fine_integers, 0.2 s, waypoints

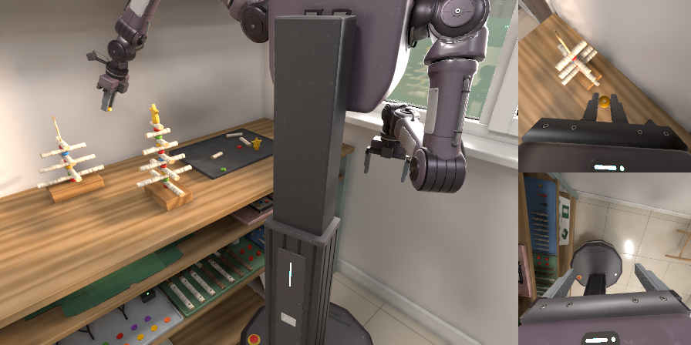R 307 -105 89, 0 0 -100, 0 -100 0, 110. L -78 782 293, -18 43 -88, 92 39 0, 21. Base. Camera -739 -268 611, 75 48 -47, 53 -85 -1
30745,-10514,8883,31401,-4,-30,11000,-7806,78232,29267,-14969,-22600,-3694,2072,0,0,0

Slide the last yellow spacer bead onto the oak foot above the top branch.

30729,-10497,8888,31395,-2,-9,11000,-12435,81063,30558,-14202,-22936,-3565,0,2,2,-1
